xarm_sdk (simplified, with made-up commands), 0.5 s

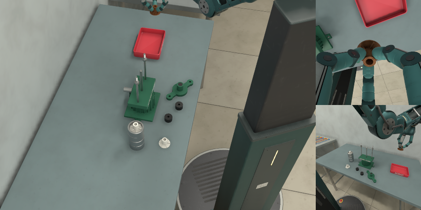R 531 218 289, 0 0 -100, 19 -98 0, 14, tips 0 -13 152, 13 8 151, -15 8 151. Base. Camera -741 600 1363, 58 -18 -79, -30 -95 0
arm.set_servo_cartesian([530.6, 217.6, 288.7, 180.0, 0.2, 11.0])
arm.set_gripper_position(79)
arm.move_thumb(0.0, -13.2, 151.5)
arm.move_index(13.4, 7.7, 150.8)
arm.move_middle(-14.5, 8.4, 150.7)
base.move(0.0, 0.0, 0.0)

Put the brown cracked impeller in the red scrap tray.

arm.set_servo_cartesian([526.3, 219.8, 290.4, 179.9, 0.0, 11.1])
arm.set_gripper_position(0)
arm.move_thumb(0.0, -4.0, 146.8)
arm.move_index(3.4, 0.8, 144.9)
arm.move_middle(-4.5, 0.4, 144.8)
base.move(18.9, -0.3, -2.0)
